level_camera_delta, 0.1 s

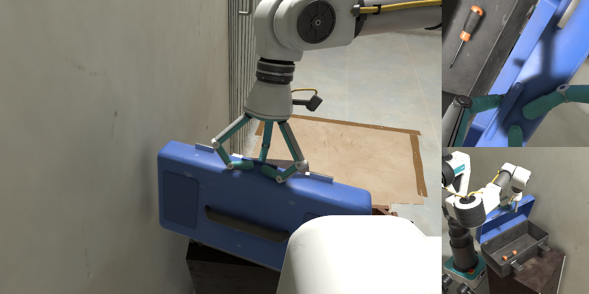R 50 432 316, -13 92 -37, -34 -39 -86, 9, tips 0 2 199, 14 8 146, -14 8 146. Camera 722, -2 71 70, 100 3 0

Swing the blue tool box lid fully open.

R484498460513500496499t500499500i500500500m500500500
